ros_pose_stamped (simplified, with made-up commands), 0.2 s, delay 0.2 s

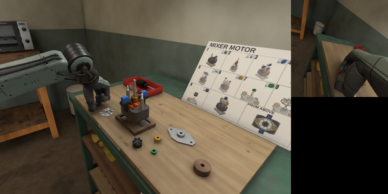R 507 262 17, -1 1 -100, 40 92 0, 1, tips 22 40 128, 24 69 130, 8 52 86, -13 48 76. Camera 524 -346 350, 27 86 -43, 96 -29 2
pose: {position: {x: 0.5068, y: 0.2625, z: 0.0167}, orientation: {x: -0.205, y: -0.979, z: -0.003, w: 0.004}}
gripper: {position: 0.0013}
thumb: {thumb_x: 0.0224, thumb_y: 0.0401, thumb_z: 0.1276}
index: {index_x: 0.0244, index_y: 0.0687, index_z: 0.1302}
middle: {middle_x: 0.0081, middle_y: 0.0523, middle_z: 0.0857}
ring: {ring_x: -0.0135, ring_y: 0.0484, ring_z: 0.0762}

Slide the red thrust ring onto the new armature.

pose: {position: {x: 0.5133, y: 0.2548, z: 0.0613}, orientation: {x: -0.199, y: -0.980, z: -0.001, w: 0.003}}
gripper: {position: 0.0000}
thumb: {thumb_x: 0.0231, thumb_y: 0.0468, thumb_z: 0.1260}
index: {index_x: 0.0254, index_y: 0.0624, index_z: 0.1274}
middle: {middle_x: 0.0082, middle_y: 0.0525, middle_z: 0.0790}
ring: {ring_x: -0.0134, ring_y: 0.0495, ring_z: 0.0710}
